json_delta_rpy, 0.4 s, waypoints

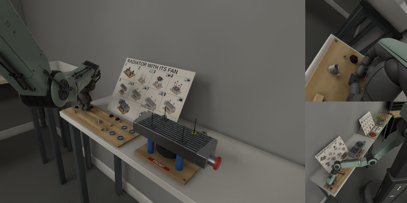R -18 658 -1, 9 3 -100, -70 72 -4, 8, tips 22 36 128, 24 74 130, 8 52 86, -13 48 77. Base. Camera 384 -228 445, -5 92 -39, 100 7 4

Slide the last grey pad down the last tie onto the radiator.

{"arm": {"position": {"x": 0.0, "y": 0.1, "z": 1.0}, "grip": 0.00, "thumb": {"thumb_x": 0.0, "thumb_y": 3.0, "thumb_z": -0.9}, "index": {"index_x": 0.0, "index_y": -3.9, "index_z": -1.0}, "middle": {"middle_x": 0.0, "middle_y": 0.0, "middle_z": -6.2}, "ring": {"ring_x": 0.0, "ring_y": 0.0, "ring_z": -4.9}}, "base": {"forward": -0.2, "left": -0.1, "turn_left": 0.0}}
